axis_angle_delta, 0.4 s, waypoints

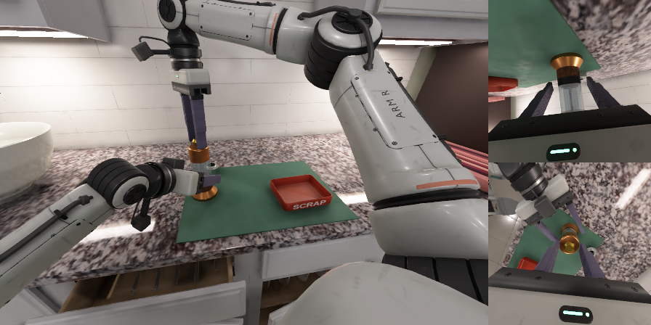R 522 -289 180, -1 0 -100, 98 -20 -1, 50. L 521 -290 66, 39 -77 -50, 89 45 0, 85. Base. Head -46 29. Camera 133 -65 351, 61 -63 -48, -72 -70 0

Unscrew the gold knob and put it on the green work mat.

right position: -0.1 0.1 0.1; rotation: 0.47 -0.29 0.84 0.1; gripper: 1.0
left position: 0.0 0.0 0.0; gripper: 4.5
base: -0.1 0.0 0.0
